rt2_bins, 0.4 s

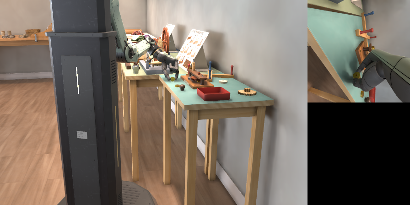R 538 -232 821, -58 -29 -76, 44 -90 0, 10, tips 20 35 148, 21 75 150, 9 53 78, -14 50 70. Base. Camera -1243 -601 1216, 92 25 -29, 26 -97 -1

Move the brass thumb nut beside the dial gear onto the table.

0 126 127 134 153 78 125 255 128 128 128 128 128 128 128 129 127 128 128 127 128 128 128
